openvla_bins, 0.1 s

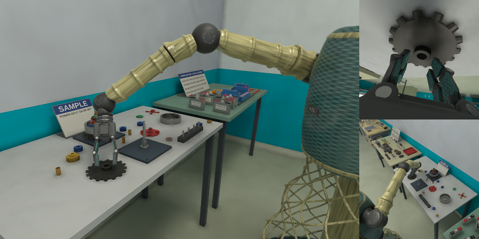R -278 158 859, 11 96 -25, 97 -5 24, 51. Base. Camera 483, 3 -94 -33

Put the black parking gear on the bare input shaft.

128 129 129 128 128 128 114 128 128 128
